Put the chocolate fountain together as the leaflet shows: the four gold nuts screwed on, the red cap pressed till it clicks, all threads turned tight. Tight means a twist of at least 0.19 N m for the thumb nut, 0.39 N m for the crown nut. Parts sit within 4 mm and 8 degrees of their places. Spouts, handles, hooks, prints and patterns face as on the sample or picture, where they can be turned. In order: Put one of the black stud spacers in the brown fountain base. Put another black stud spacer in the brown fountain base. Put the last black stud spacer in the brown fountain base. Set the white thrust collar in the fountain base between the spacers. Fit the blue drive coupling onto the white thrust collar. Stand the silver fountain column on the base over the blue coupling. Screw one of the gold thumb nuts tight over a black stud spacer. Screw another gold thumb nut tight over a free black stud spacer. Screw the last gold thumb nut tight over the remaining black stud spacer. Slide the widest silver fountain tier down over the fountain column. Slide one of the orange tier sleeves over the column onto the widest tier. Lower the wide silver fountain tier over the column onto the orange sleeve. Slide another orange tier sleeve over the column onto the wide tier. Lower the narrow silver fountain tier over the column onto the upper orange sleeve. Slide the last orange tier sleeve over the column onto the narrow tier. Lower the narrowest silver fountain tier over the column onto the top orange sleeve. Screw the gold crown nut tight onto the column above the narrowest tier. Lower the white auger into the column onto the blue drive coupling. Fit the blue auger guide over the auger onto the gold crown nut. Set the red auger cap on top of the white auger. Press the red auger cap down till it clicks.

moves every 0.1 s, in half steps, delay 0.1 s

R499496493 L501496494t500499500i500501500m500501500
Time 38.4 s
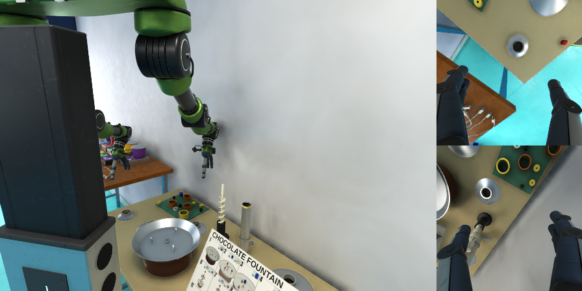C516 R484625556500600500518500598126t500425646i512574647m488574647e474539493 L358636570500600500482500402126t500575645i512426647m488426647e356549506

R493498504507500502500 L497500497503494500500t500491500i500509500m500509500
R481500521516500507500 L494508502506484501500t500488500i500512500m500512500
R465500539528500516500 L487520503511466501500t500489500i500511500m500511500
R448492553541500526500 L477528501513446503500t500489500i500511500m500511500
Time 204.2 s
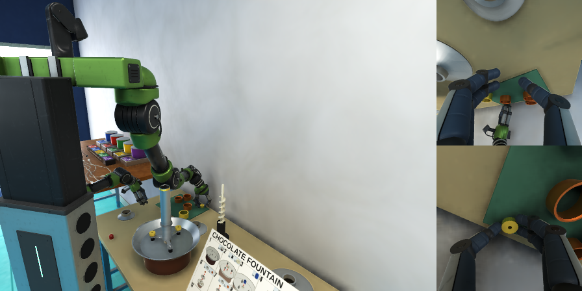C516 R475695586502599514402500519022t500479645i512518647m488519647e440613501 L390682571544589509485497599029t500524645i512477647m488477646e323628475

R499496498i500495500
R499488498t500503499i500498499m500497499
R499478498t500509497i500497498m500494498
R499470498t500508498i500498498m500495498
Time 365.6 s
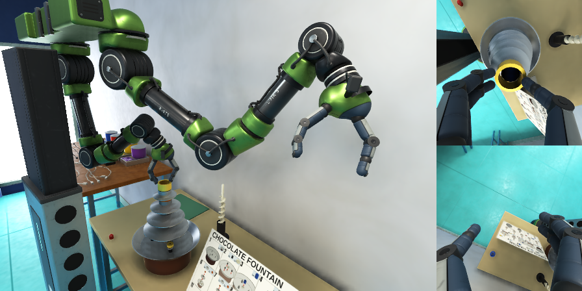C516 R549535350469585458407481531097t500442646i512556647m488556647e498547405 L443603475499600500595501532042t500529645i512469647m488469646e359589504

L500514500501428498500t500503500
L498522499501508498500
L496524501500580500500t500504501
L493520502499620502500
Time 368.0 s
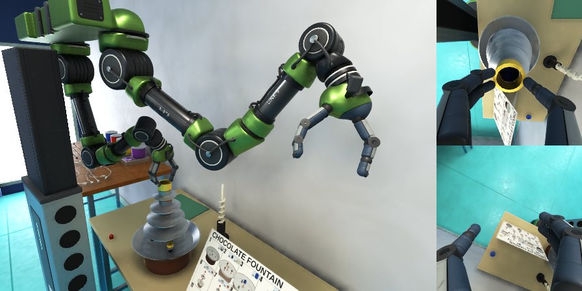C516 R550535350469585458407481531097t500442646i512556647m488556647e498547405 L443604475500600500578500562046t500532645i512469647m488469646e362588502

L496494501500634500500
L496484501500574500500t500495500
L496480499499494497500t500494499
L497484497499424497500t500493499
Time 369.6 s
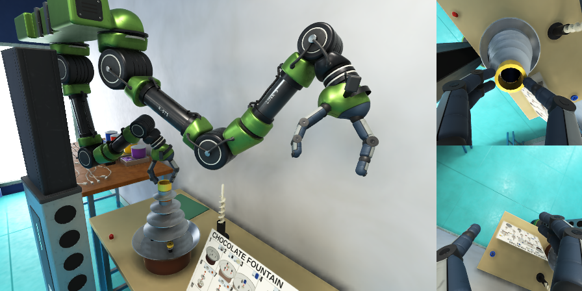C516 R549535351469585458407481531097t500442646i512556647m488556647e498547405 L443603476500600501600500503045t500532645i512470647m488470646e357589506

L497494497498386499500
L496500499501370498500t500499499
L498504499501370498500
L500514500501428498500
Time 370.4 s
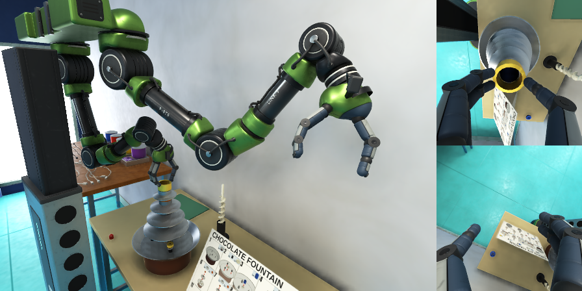C516 R550535350469585458407481531097t500442646i512556647m488556647e498547405 L443605475500600500578500562048t500534645i512468647m488469646e362588502

L496484501501634498500t500495500
L498476499499574497500t500494499
L497476497499494497500t500492499
L497484497499424497500t500492499
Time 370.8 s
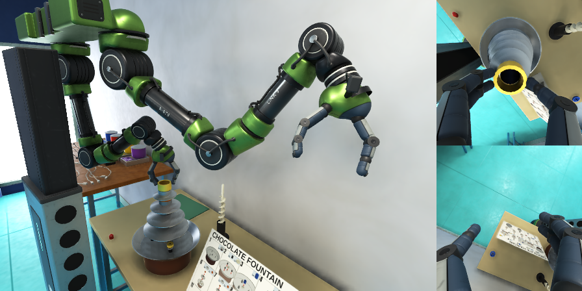C516 R550535351469585458407481531097t500442646i512556647m488556647e498547405 L443605476499600501600501503050t500536646i512469647m488468647e356589507

L497492497501384498500t500494499
L498500499501370498500t500501500
L501506498501370498500
L500514500501428498500
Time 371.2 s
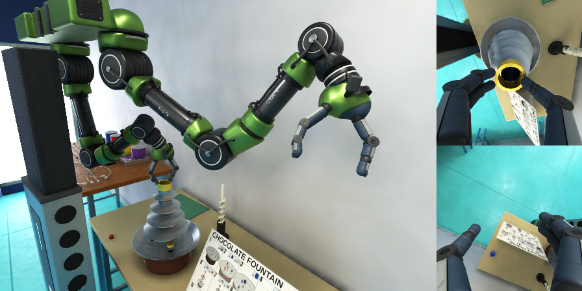C516 R549535350469585458407481531097t500442646i512556647m488556647e498547405 L443603475499600500588501548041t500528645i512469647m488470646e361588503

L498522499501508498500t500502500
L495522502500580500500
L493520502499620502500t500504501
L493510502499634502500t500504502
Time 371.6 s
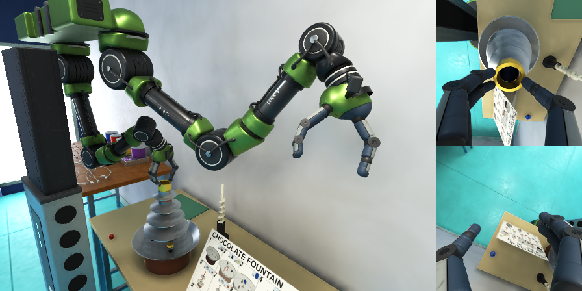C516 R550535350469585458407481531097t500442646i512556647m488556647e498547405 L443604475501600501578499562042t500529644i512469647m488470646e362588502

L496498501499634502500t500504502
L498494499499574502500t500504503
L501492498497494501500
L499492497498424499500
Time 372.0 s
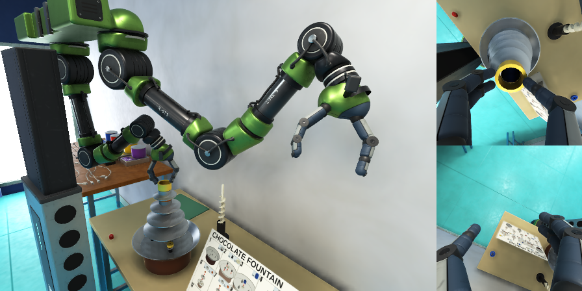C516 R549535351469585458407481531097t500442646i512556647m488556647e498547405 L443604476500600501600500507044t500531645i512470647m488470646e356589506

L499494497498386499500
L496498499501370498500t500499499
L498504499501370498500t500498499
L498514499501428498500
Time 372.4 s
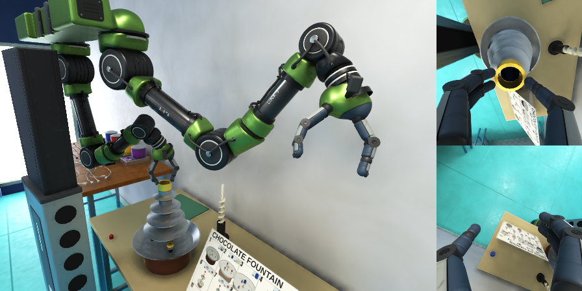C516 R550535350469585458407481531097t500442646i512556647m488556647e498547405 L443603475499600500588501548047t500534647i512470647m488470646e361588503

L498522499501508498500
L498522499500580500500
L494518500500618500500t500499500
L494504500500634500500
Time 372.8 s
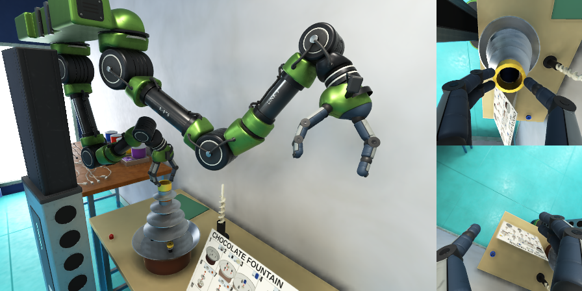C516 R550535350469585458407481531097t500442646i512556647m488556647e498547405 L443605475500600500578500562048t500534646i512468647m488469646e362588502

L496484501500634500500t500495499
L496476499499574497500t500494499
L497478497499494497500t500492499
L497484497499424496500t500491499m500502500
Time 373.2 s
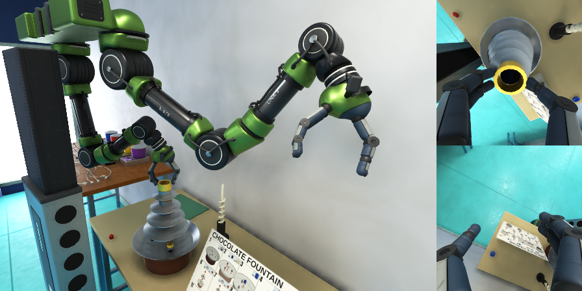C516 R550535351469585458407481531097t500442646i512556647m488556647e498547405 L443605476499600501600501503050t500536646i512469647m488468647e357589506

L497492497501386498500t500494499m500501500
L498500499501370498500t500501500
L501506498501370498500
L500514500501428498500
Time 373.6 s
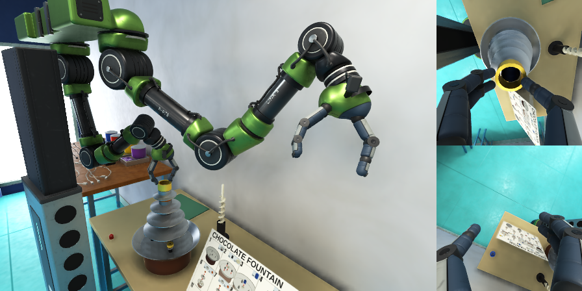C516 R549535350469585458407481531097t500442646i512556647m488556647e498547405 L443603475499600500588501548041t500528645i512469647m488470647e361588503

L500522500501508498500t500502500
L496522501500580500500
L493520502499620502500t500504501
L493510502499634502500t500505502
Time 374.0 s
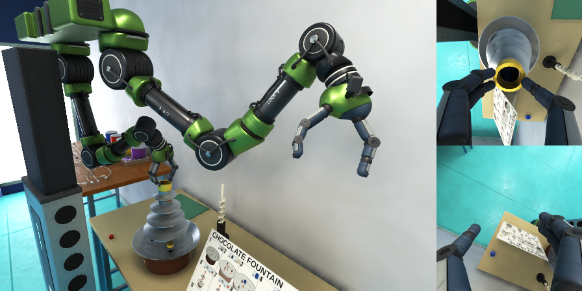C516 R550535350469585458407481531097t500442646i512556647m488556647e498547405 L443604475501600501578499562042t500529644i512469647m488470646e362588502

L496496501499636502500
L498492499499608502500t500504503
L501494498498568499500
Lt500503502
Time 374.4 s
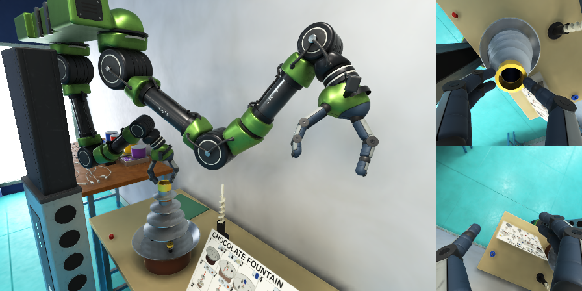C516 R549535351469585458407481531097t500442646i512556647m488556647e498547405 L443604476500600501600500500044t500531645i512470647m488470646e356589507

hold
Lt500499500
Lt500498499
L497498501500498500500t500497499
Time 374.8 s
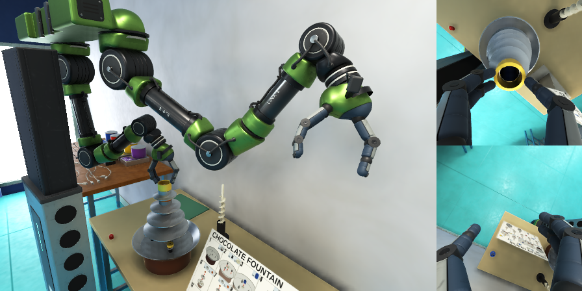C516 R550535350469585458407481531097t500442646i512556647m488556647e498547405 L443603475500600500599500486047t500534647i512470647m488470646e356590507

L497498501500468500500t500498499
L498496499500428500500
L498496499500394500500
L498496499500376500500
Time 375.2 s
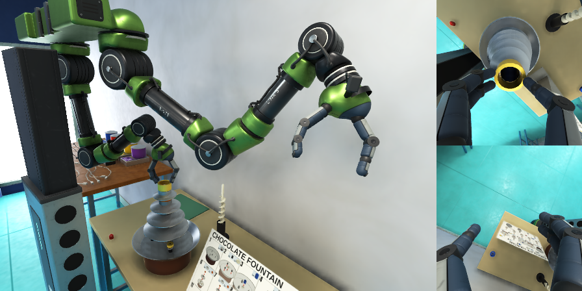C516 R550535351469585458407481531097t500442646i512556647m488556647e498547405 L443603476500600500600500499044t500532646i512470647m488470646e356589507

L498500499501370498500
L499506497501372498500
L498514499501430498500
L498522499501508498500
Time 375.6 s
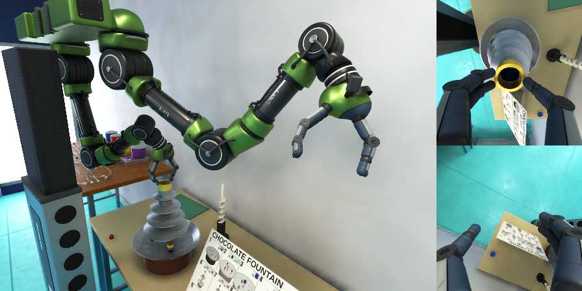C516 R550535350469585458407481531097t500442646i512556647m488556647e498547405 L443603475500600500579501561044t500531646i512470647m488470646e362588502

L497520501500578500500
L495518502500616500500
L495508502499630502500
L496494501500630500500
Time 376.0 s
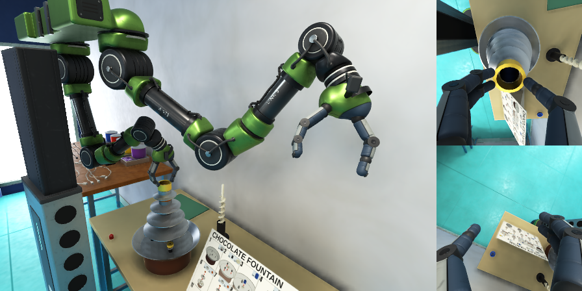C516 R549535350469585458407481531097t500442646i512556647m488556647e498547405 L443605475500600500588500547047t500533645i512468647m488469646e360588504

L498482499501572498500
L497478497499494497500t500494500
L497482497499426497500t500494499
L495492496499388497500t500496499
